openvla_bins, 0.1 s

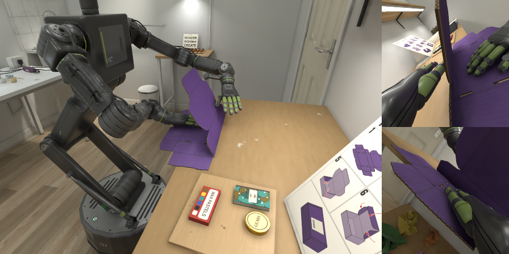R -9 30 1008, 42 79 44, 91 -38 -19, 30, tips 56 104 74, 26 144 96, 4 154 101, -18 145 98, -39 122 86. L 156 -60 1004, 0 98 20, 3 -20 98, 33, tips 60 -100 78, 27 -143 97, 4 -153 102, -17 -145 98, -39 -121 88. Base. Camera 1241, -1 -88 -48

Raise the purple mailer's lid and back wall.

128 128 128 128 128 128 40 128 128 128 128 128 128 128 128 128 128 128 128 128 128 128 147 130 125 118 123 125 91 127 127 128 128 128 128 128 128 128 128 128 128 128 128 128 128 128 128
